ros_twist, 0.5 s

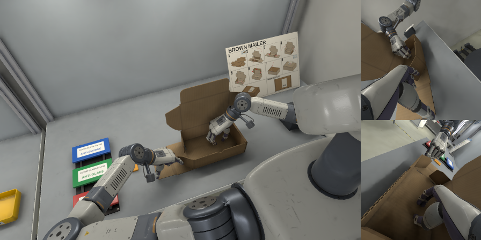R 505 -31 17, 1 -1 -100, 0 100 -1, 26, tips 17 24 124, 23 64 124, 6 65 124, -10 42 58, -21 41 53. L 431 227 31, 2 -9 -100, -17 98 -9, 71, tips 15 12 123, 15 -105 124, 6 -43 75, -10 -41 66, -21 -38 60. Base. Camera -62 303 868, 65 -18 -74, -33 -94 -5

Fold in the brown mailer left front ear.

right_twist: {linear: {x: 0.000, y: 0.000, z: 0.000}, angular: {x: 0.00, y: 0.00, z: 0.00}}
right_gripper: {position: 0.028}
right_thumb: {thumb_x: 0.000, thumb_y: -0.010, thumb_z: 0.001}
right_index: {index_x: 0.001, index_y: 0.004, index_z: 0.000}
right_middle: {middle_x: -0.001, middle_y: 0.005, middle_z: 0.002}
right_ring: {ring_x: 0.001, ring_y: -0.002, ring_z: 0.007}
right_little: {little_x: 0.001, little_y: -0.003, little_z: 0.006}
left_twist: {linear: {x: 0.005, y: 0.002, z: -0.003}, angular: {x: 0.00, y: 0.00, z: 0.00}}
left_gripper: {position: 0.072}
left_thumb: {thumb_x: 0.000, thumb_y: 0.000, thumb_z: 0.000}
left_index: {index_x: 0.000, index_y: 0.000, index_z: 0.000}
left_middle: {middle_x: 0.000, middle_y: 0.000, middle_z: 0.000}
left_ring: {ring_x: 0.000, ring_y: 0.000, ring_z: 0.000}
left_little: {little_x: 0.000, little_y: 0.000, little_z: 0.000}
cmd_vel: {linear: {x: 0.000, y: 0.000}, angular: {z: 0.000}}
